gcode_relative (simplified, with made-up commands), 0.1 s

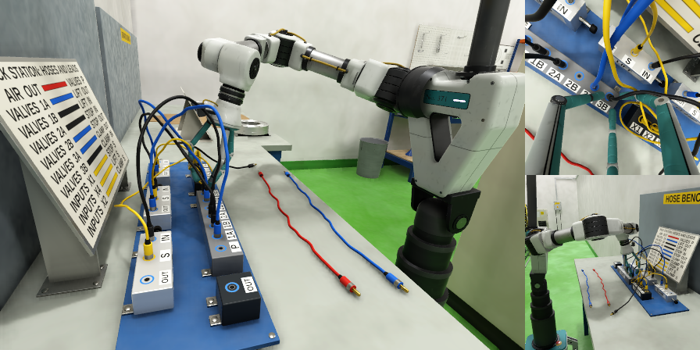R 609 -158 81, 28 2 -96, 12 -99 2, 33, tips 0 -24 200, 19 11 199, -20 11 200. Base. Camera 682 523 354, -29 -89 -35, -96 29 6

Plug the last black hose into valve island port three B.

G91 G1 X-1.8 Y-0.1 Z1.5 A0.8 B-7.3 C0.1 S37.5
